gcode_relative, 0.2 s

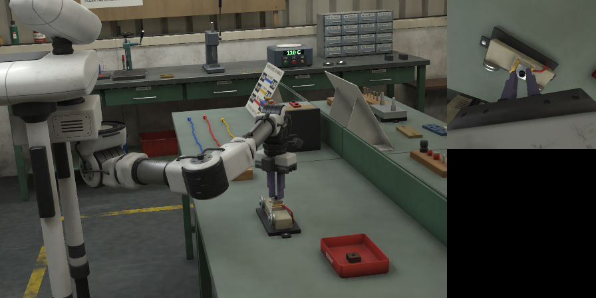R 706 20 87, -1 0 -100, 67 -74 0, 18. Base. Camera 387 -1581 675, 11 96 -27, 99 -12 -5

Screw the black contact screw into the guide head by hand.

G91 G1 X0.0 Y0.0 Z0.0 A0.0 B0.0 C0.0 S7.0
